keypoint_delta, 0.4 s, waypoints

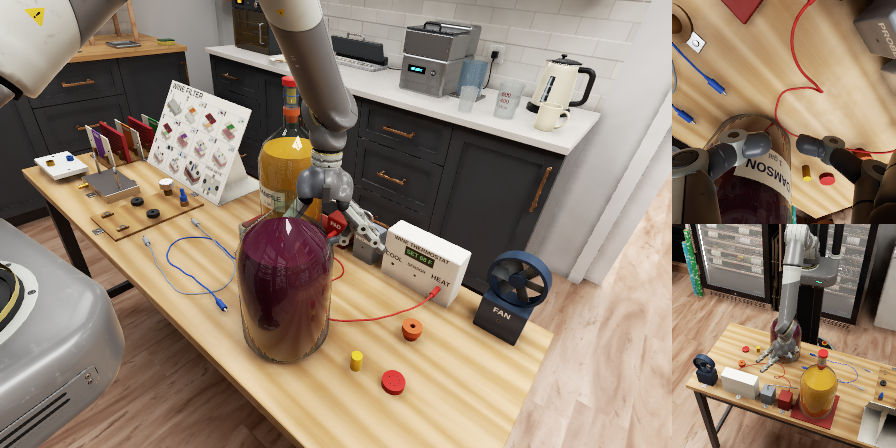R -3 484 636, -2 99 -17, 100 3 5, 25, tips 0 -25 158, 30 125 157, 0 23 160, -30 125 157. Base. Camera 610, 3 56 83, 100 -6 0

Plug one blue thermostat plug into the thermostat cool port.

R390526515530504491524499539t500499500i500500500m500500500r500500500 B500500500
